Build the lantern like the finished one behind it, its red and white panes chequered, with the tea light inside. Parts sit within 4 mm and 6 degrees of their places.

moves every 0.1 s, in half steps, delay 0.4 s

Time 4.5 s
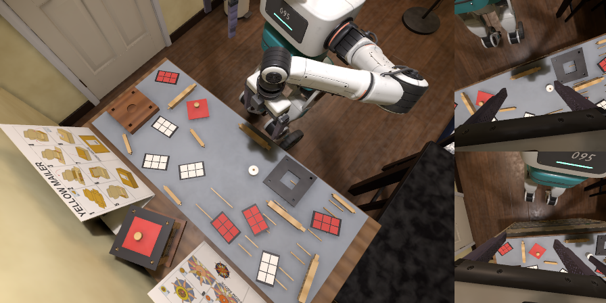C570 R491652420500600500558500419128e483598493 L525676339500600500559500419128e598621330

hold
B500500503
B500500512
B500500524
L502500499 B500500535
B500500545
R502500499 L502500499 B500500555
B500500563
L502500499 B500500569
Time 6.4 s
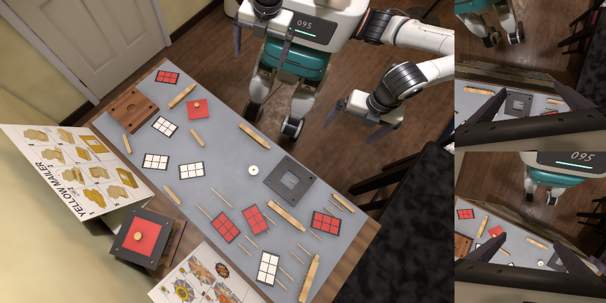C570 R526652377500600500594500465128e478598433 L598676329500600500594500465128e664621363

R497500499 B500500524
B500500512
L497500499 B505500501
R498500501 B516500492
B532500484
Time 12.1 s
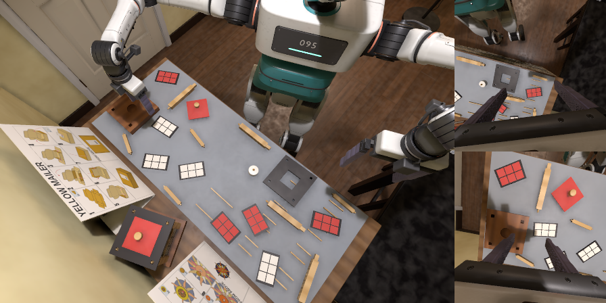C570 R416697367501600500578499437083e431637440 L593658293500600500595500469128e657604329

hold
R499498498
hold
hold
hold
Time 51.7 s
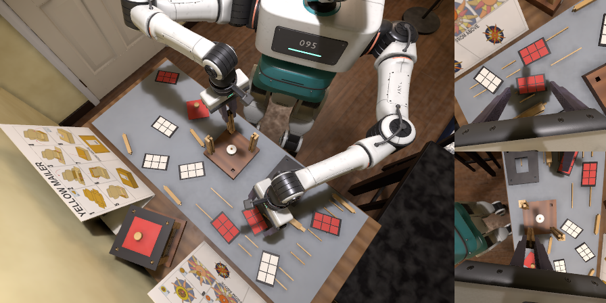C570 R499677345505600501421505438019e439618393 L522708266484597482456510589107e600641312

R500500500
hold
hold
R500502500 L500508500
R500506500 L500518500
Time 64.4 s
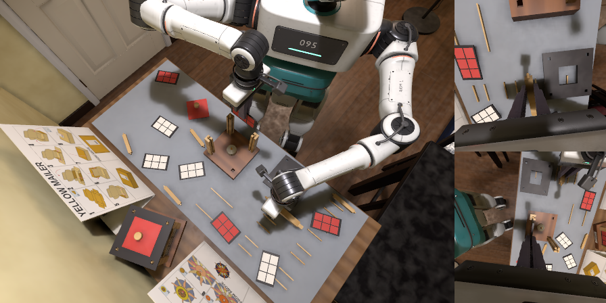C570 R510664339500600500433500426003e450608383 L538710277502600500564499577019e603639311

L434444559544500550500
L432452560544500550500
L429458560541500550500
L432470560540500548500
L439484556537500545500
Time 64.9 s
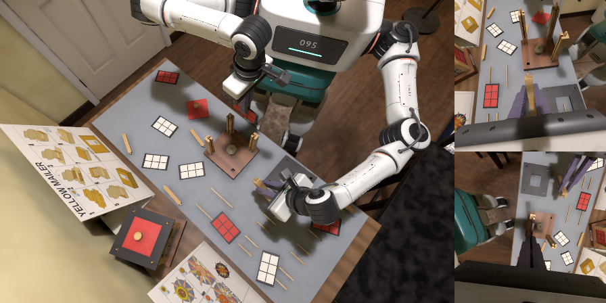C570 R510657339500600500433500426003e451605384 L521690292456580541566498575019e611646309

L458500538528500534500
L478512517517500522500
L492510506509500510500
hold
hold
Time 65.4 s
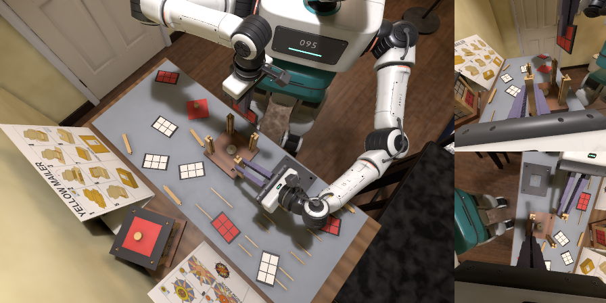C570 R510657339500600500433500426003e451605384 L505682307431538562567499574019e609661312

hold
hold
L501504502
L501506502
L500512500
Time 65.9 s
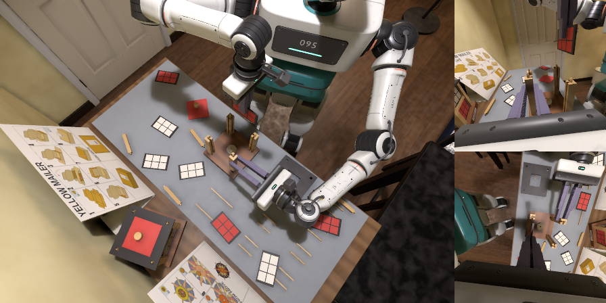C570 R510657339500600500433500426003e451605384 L502683309428526565567500574019e607667315

L500516500
L498518501
L500516500
L500512500
hold
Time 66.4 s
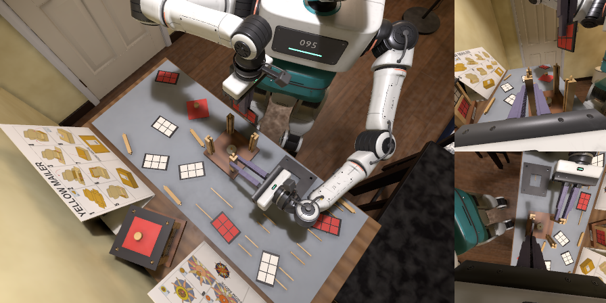C570 R510657339500600500433500426003e451605384 L502686309428526565567500574019e607668315

hold
L501500502
hold
hold
hold
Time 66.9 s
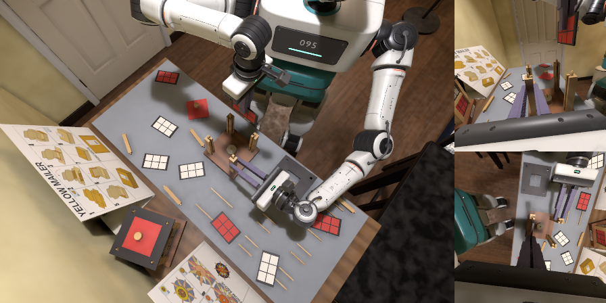C570 R510657339500600500433500426003e451605384 L502688309428526564567500574019e607669315

hold
L501500502
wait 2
L501508502
L501514502
L501516502
L499512503502502499519
L499508503
hold
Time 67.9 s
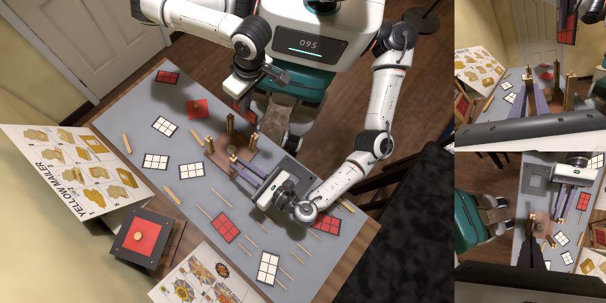C570 R510657339500600500433500426003e451605384 L502689309428526564567500575019e607670316

hold
hold
L500498500500500500500
hold
hold
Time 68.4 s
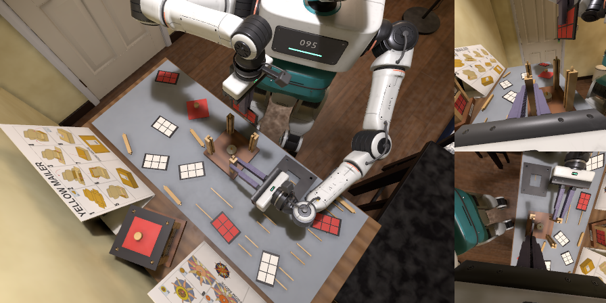C570 R510657339500600500433500426003e451605384 L502691309428526565567500574020e606670316

hold
hold
R500506500 L514496488
R500514500e499500503 L530490477
R500528500 L563478475
R500536500 L589472486
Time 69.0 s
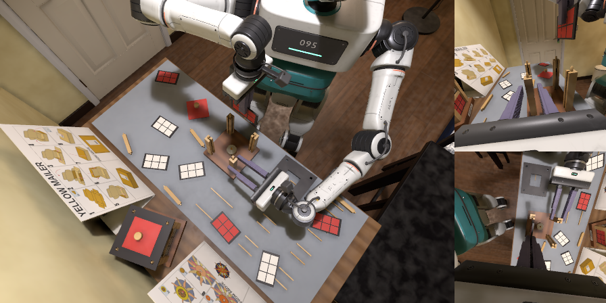C570 R510657339500600500433500426003e451605384 L502691310428526565567500574038e606670316

R500540500 L599484515
R500540500 L592502544e618520514
R500532500500498500500 L561520541
R500520500 L528528524
L507522510
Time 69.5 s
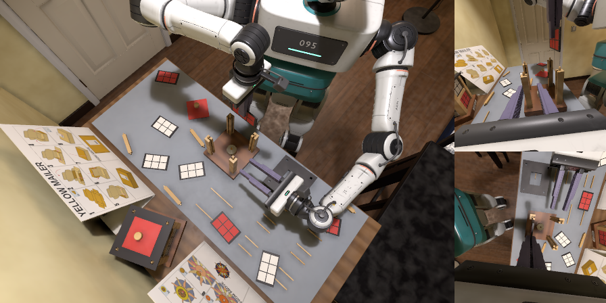C570 R510662339500600500433500426003e450606384 L515687305428526565567500574038e617670314

hold
R500500500
hold
hold
hold
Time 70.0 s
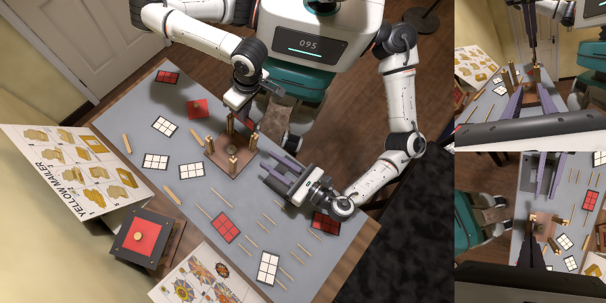C570 R510669339500600500433500425003e449610383 L529691313428526565567500574038e635675317

R500504500
R500510500
R500518500
R500524500
R500524500
R500520500
R500514500
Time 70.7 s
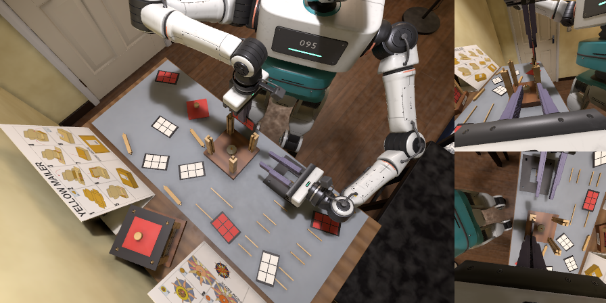C570 R510670339500600500434500425003e449610383 L529691313428526565567500574038e634675317

R499508498
hold
R500500500
hold
hold
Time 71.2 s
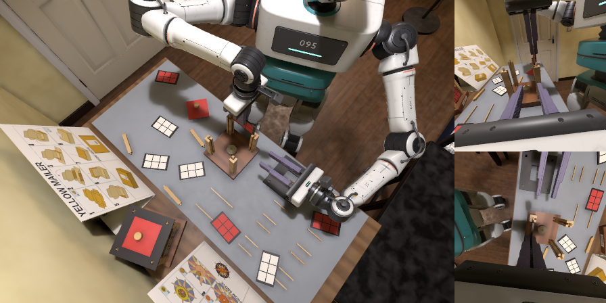C570 R510676339500600500434500425003e448612382 L529691313428526565567500574038e634675317

R500514500
R500534500
R500562500e496518493
R500582500
R500588500
R500588500
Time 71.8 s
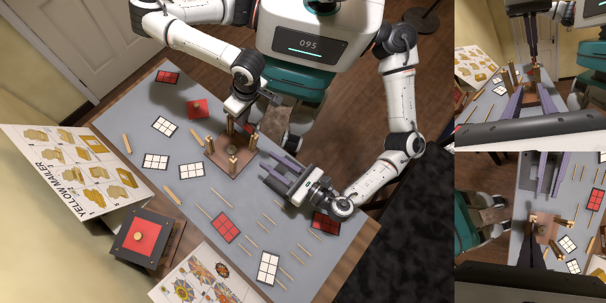C570 R510679339500600500433500425003e448614381 L529691313428526565567500574038e634675317

R500578500
R501564502
R500542500
R500520500500500500521
R500508500
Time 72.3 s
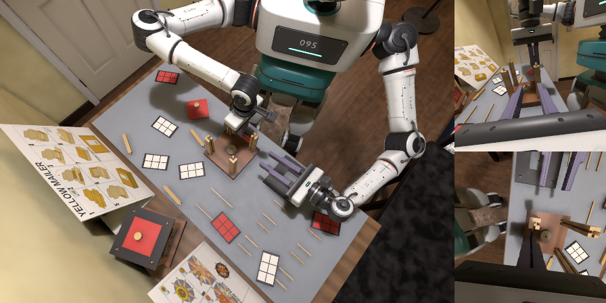C570 R510702339500600500434500425003e447624378 L529691313428526565567500574038e634674317

hold
hold
hold
hold
R500480500 L503494498494500499500
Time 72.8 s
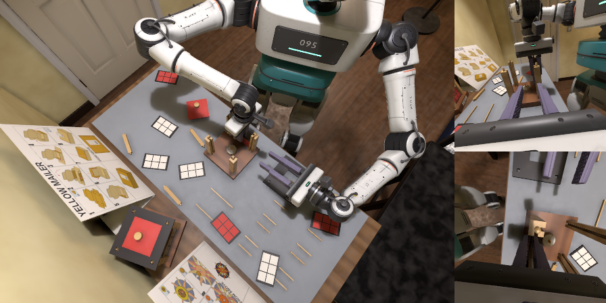C570 R510708339500600500433500425023e447627377 L529691313428526565567500574038e634674317

R500456500 L509486492487502499500
R500420500e502460513 L523480480476506497500
R500392500e503444519 L538480467465508495500
R497374499e506442523 L547486459459512494500
R486380500500502500500e502452525 L551494454459514494500
R440426500500506500500e476482547 L553498450460514491500
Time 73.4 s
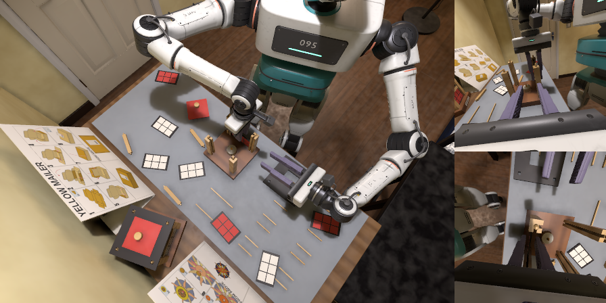C570 R510702339500600500434500425024e446625378 L530689311429530564568504573038e635673317

R392478501501512502500 L554502451460516491500
R367512500503514501500 L554506451462518490500
R366524499502512499500 L555508449462520490500
R367532500500512500500 L555510449462520490500
R367536500499514503500 L556512450463522489500
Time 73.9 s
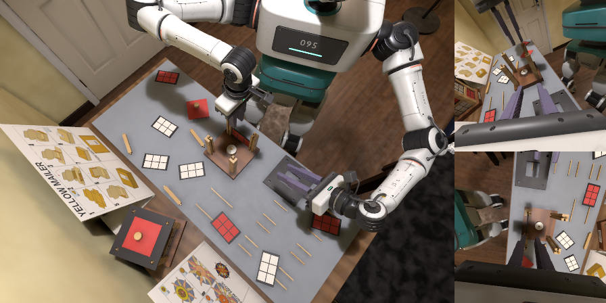C570 R498675339500600499430500429024e442614390 L545687298440560554578527557038e639659313

R369538499499514503500e480528552 L556514450464522486500
R371540498501512502500e486522543 L555518449466524485500
R371542498499512503500 L555520449468526485500
R371544498499512503500 L556524450468526485540
R371544498499514503500 L554528451469526482540
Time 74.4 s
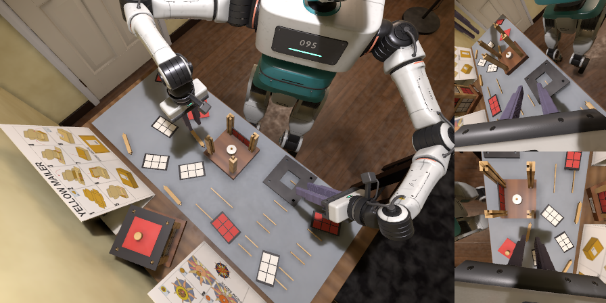C570 R465682339501600500423501437024e433624405 L558689285455579541588534532038e639652311

R372546497499514503500 L552532453470526481540
R372550497499512503500 L549538455472528480540
R374554496499512503508 L546544457472528480540
R381556496499512503500e504512466 L537550465474526479535
R394556497499512503500e506512459 L528552474477526480500
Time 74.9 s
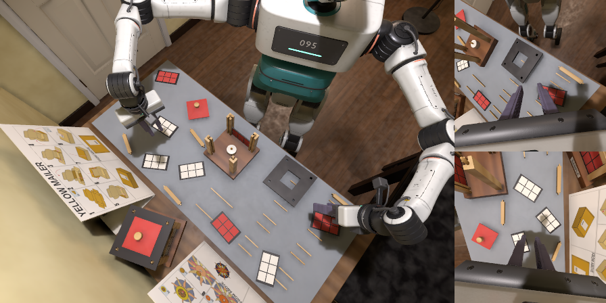C570 R430694339501600500415501447024e430631414 L573696272476594523597525500050e639647311

R425548495499508503500e507516464 L516542484483520485500
R456538496499504503500e506514477 L507528493491512490500
R482520495 L503514498
hold
R501500497498502501500
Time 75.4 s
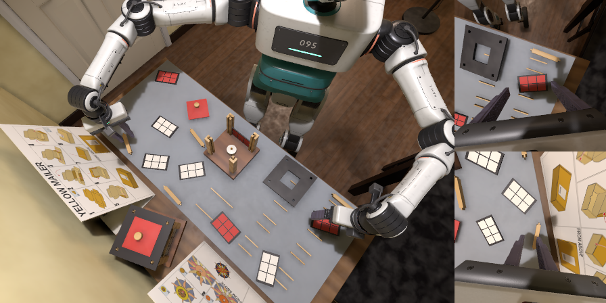C570 R398709340501600501410501457032e431636406 L583709262498600502596503471113e640648311

hold
hold
R500506500
R500516500
R500530500
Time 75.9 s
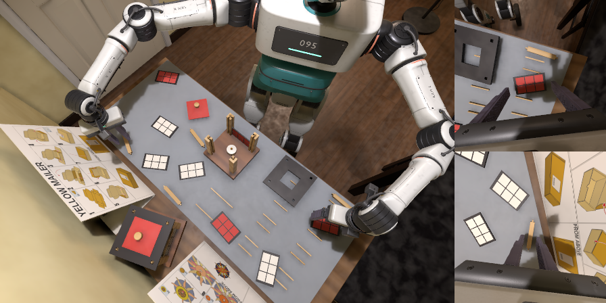C570 R396712339500600500409500458032e432637404 L584711262500600501595500469113e640649311

R502540499
R502540499
R500534500
R500522500
R500512500
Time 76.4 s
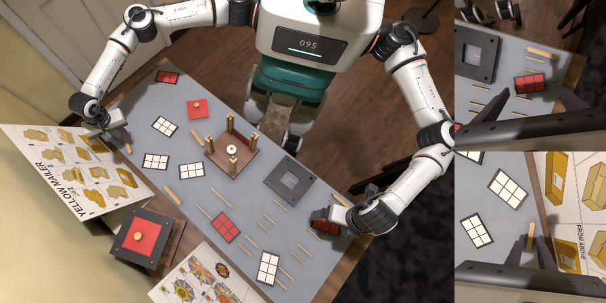C570 R396718339500600500409500458032e432639404 L584711262500600501595500469113e640649311

hold
hold
R500500500500502500475
hold
hold
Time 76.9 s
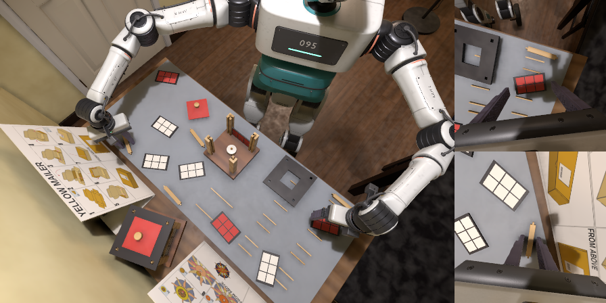C570 R396723339500600500409500458032e432641403 L584711262500600501595500469113e640649311

hold
hold
hold
hold
hold
R502482499500498500500
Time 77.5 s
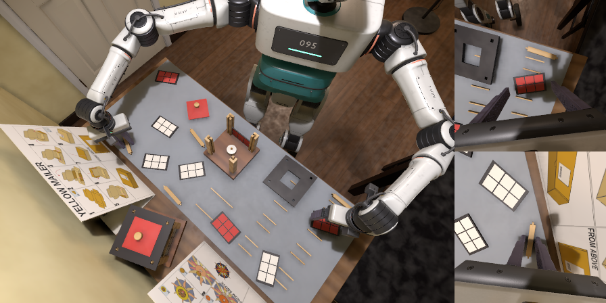C570 R396723339500600500409500459015e432641403 L584711262500600501595500469113e640649311

R509460499500496500500
R533432499500494500500
R559414501500492500500
R583410502500488500500
R599416503502488499500
R608424502502488499500e500470517
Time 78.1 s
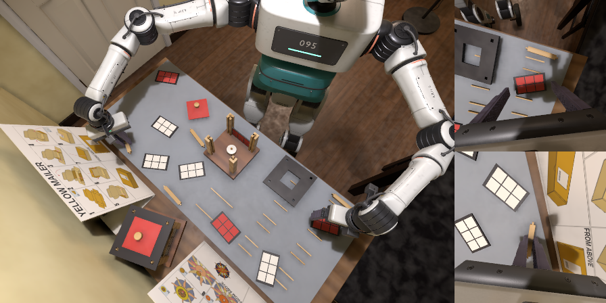C570 R397719339500600500409500457013e432640404 L584711262500600501595500469113e640649311

R614430500502488499500
R618436500501488497500
R621442500502490496500
R622446502502490496500
R624450501502488499500
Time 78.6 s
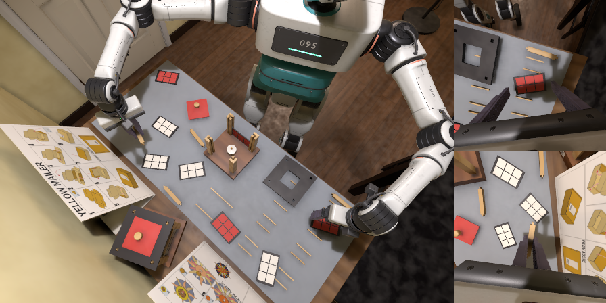C570 R419696339499600499414499449013e430632414 L584711262500600501595500469113e640648311

R625454500502488499500e514466464
R628458500501488497500e519464456
R630462499501488497500e524460450
R631468501501488497500
R631476501501488497500
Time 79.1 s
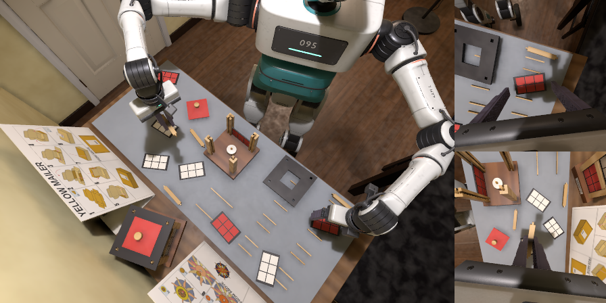C570 R451681339499600499420499440013e432626411 L584711262500600501595500469113e640648311

R633484500501488497500
R628504500501490497500
R614524500501490497500e546480435
R575534500501492497500
R534536501501494497500
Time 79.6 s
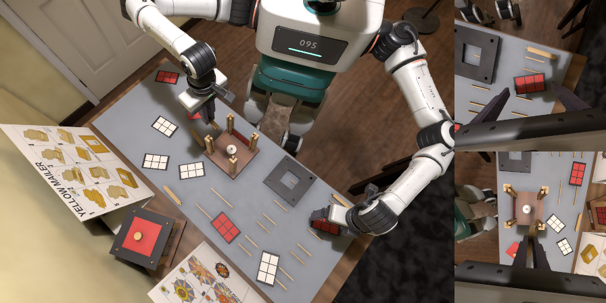C570 R489671339499600499428499430013e441614393 L584711262500600501595500469113e640648311

R510524500
R502510499
hold
hold
hold
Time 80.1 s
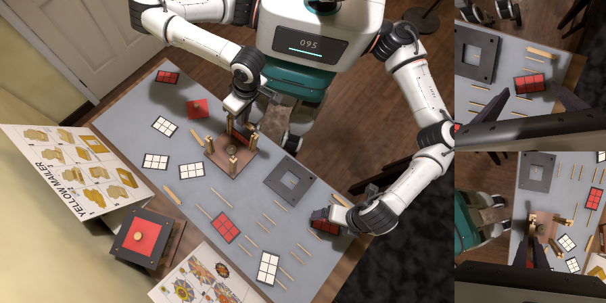C570 R510676339500600500433500425013e448612382 L584711262500600501595500469113e640648311

R500504500 L500506500
R502510499 L500516500
R502518499 L500530500
R502522499 L500540500
R500524500 L500540500
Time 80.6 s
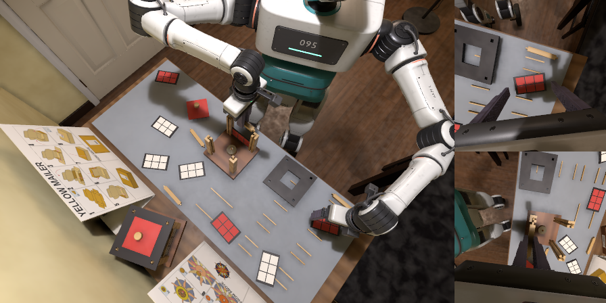C570 R510678339501600500433500425013e448613382 L584711262500600501595500469113e640649311

R500522500 L500534500
R500514500 L498524501
R500506500 L498514501
R500502500
hold
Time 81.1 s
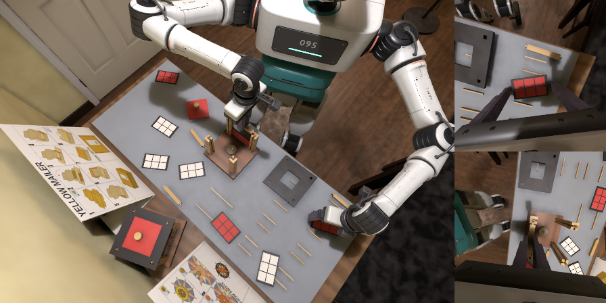C570 R510683339500600500434500425013e448615381 L584720262500600501595500469113e639652312

hold
R500512500 L502500499500500500477
R500526500
R500544500 L500500500
R500556500
R500560500
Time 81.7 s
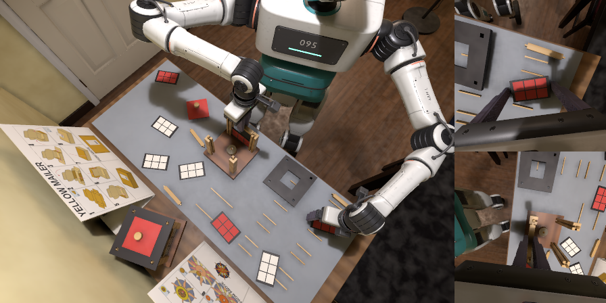C570 R510685339500600500433500425013e447616381 L584722262500600501595500469113e639653312

R500552500e500518493
R500534500e502506496
R500518500500500500519e501506497
hold
hold
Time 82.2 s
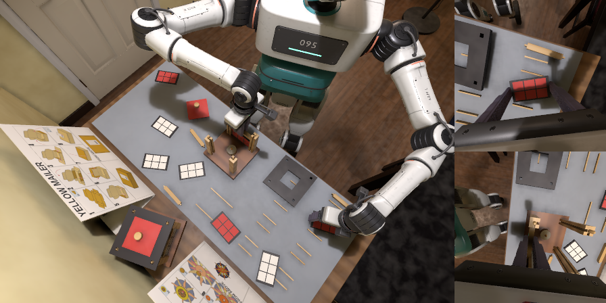C570 R510696339500600500433500425013e447621379 L584722262500600501595500469099e639653312

L500500500
hold
R500500500
hold
hold
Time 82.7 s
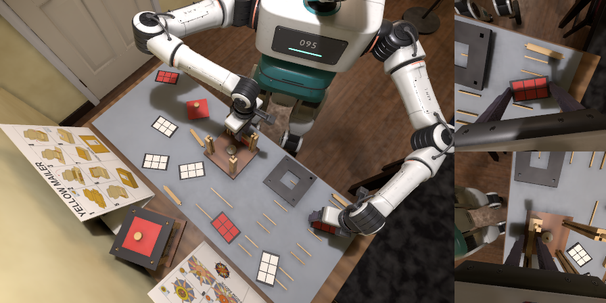C570 R510702339500600500433500425032e447623378 L584722262500600501595500469099e639653312

R500486500 L497484502498504504500
R500468500 L488464508496510508500
R500440500 L472440523494520516500
R502420499501502497500 L455426540491530523500
R508416483505512487500 L441418552486536526500
R513422465513520472496 L433418558483538528500
R516434448517524464500 L429422560483538528500
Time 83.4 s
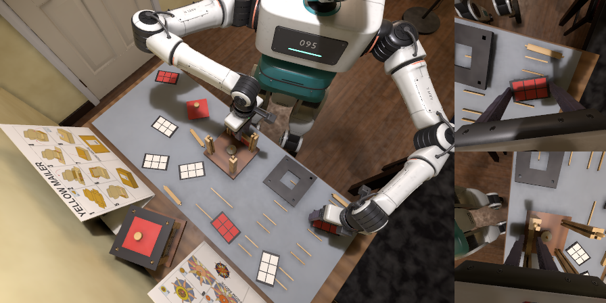C570 R510697339500600500433500425032e447620379 L582717263496600499593504464099e644651313

R518442437517526464500 L427424564482538527500
R522450429520526465500e521506471 L425426565477536527500
R523454427521526467500 L424426566475536527500
R523458424521524467500 L424430566474534525500e503490501
R527460422524524467500 L421432565474532525500
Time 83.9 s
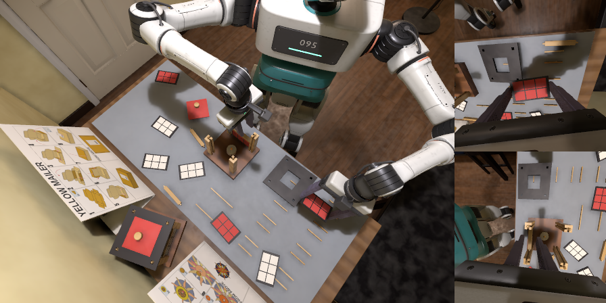C570 R512677332519598506426518435032e447618380 L567697276472595490575516436099e652648315

R531470424525524469500 L420440564472530523500
R534480429521520471500 L425452560471528522500
R531494453517514479500 L440474543478522517500
R526504478511510488500 L461494524486514512500
R514506493506506494500 L481504511493506504500
